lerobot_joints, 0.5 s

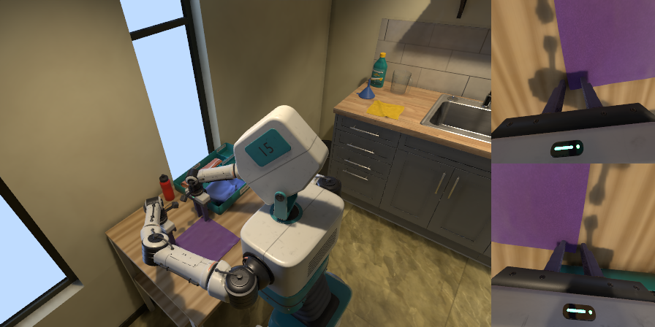R joints 86 -4 -104 33 -80 81 -54, 597 -40 15, -3 0 -100, 100 0 -3, 38. L joints 90 18 -110 53 104 -77 -54, 590 171 14, -5 0 -100, -100 -4 5, 39. Torso joints 329. Base. Camera -289 524 1132, 55 -56 -62, -75 -66 -7
{"right_j1.pos": 85.8, "right_j2.pos": -4.1, "right_j3.pos": -103.8, "right_j4.pos": 32.6, "right_j5.pos": -79.7, "right_j6.pos": 80.7, "right_j7.pos": -54.0, "right_grip.pos": 30, "left_j1.pos": 90.3, "left_j2.pos": 17.5, "left_j3.pos": -109.9, "left_j4.pos": 52.9, "left_j5.pos": 104.5, "left_j6.pos": -76.9, "left_j7.pos": -54.5, "left_grip.pos": 30, "t1.pos": 328.9, "forward.pos": 0.0, "left.pos": 0.0, "turn_left.pos": 0.0}

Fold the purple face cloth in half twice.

{"right_j1.pos": 85.4, "right_j2.pos": -4.4, "right_j3.pos": -103.9, "right_j4.pos": 32.0, "right_j5.pos": -79.8, "right_j6.pos": 80.5, "right_j7.pos": -54.3, "right_grip.pos": 26, "left_j1.pos": 89.8, "left_j2.pos": 17.3, "left_j3.pos": -109.9, "left_j4.pos": 52.3, "left_j5.pos": 104.4, "left_j6.pos": -76.7, "left_j7.pos": -54.8, "left_grip.pos": 24, "t1.pos": 328.4, "forward.pos": 0.0, "left.pos": 0.0, "turn_left.pos": 0.0}
